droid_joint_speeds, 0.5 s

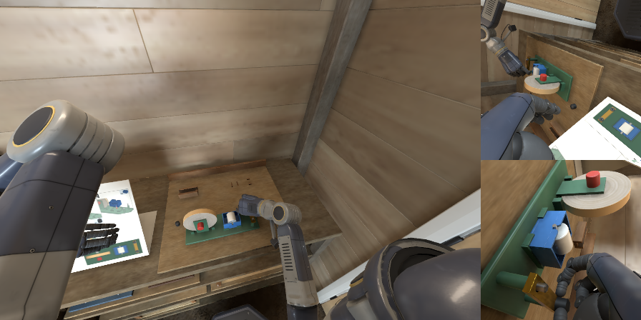R joints 78 -10 -70 110 26 -66 -104, 484 -145 912, 67 -22 -71, 27 96 -4, 5, tips 16 33 106, 24 59 109, 7 45 62, -10 43 56, -22 42 51. L joints -4 111 109 109 93 102 -39, 396 346 1055, 63 5 -78, 22 95 24, 96, tips 15 12 123, 21 -106 124, 4 -106 125, -13 -107 122, -28 -104 102. Torso joints 645. Base. Camera 113 -19 1514, 73 -18 -66, -23 -97 0

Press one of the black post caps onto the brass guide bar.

[0.01, 0.05, -0.05, 0.04, -0.01, -0.03, 0.08, 1.00, 0.000, 0.000, 0.000, -0.001, 0.001, 0.002, 0.000, 0.000, 0.000, 0.000, 0.000, 0.000, 0.000, 0.000, 0.000, 0.00, 0.00, 0.00, 0.00, 0.00, 0.00, 0.00, 0.00, 0.000, 0.000, 0.000, 0.000, 0.000, 0.000, 0.000, 0.000, 0.000, 0.000, 0.000, 0.000, 0.000, 0.000, 0.000, 0.000, 0.000, 0.000, 0.000]
